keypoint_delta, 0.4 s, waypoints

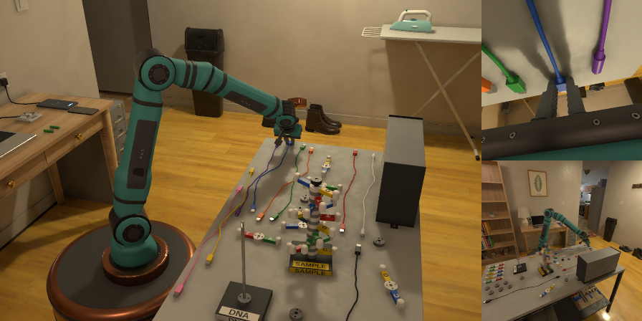R 195 880 1742, 17 83 53, -95 0 31, 15. Base. Camera 897, -1 49 87, 100 2 0

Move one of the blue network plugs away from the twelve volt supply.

R501500500518500494480500506 B500500500
